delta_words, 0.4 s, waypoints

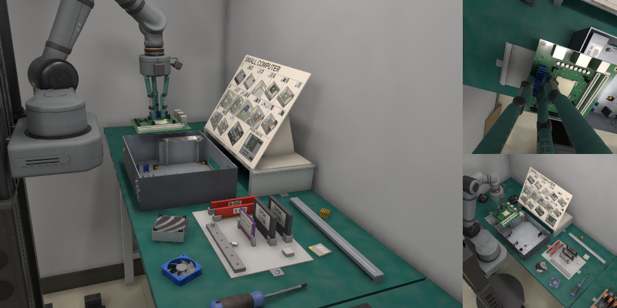R -236 346 1280, 3 100 2, 99 -3 -14, 21. Base. Camera 491, 2 35 94, 100 -5 0

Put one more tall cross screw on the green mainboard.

R left 61 down 12 away 83 close 21 B500500500
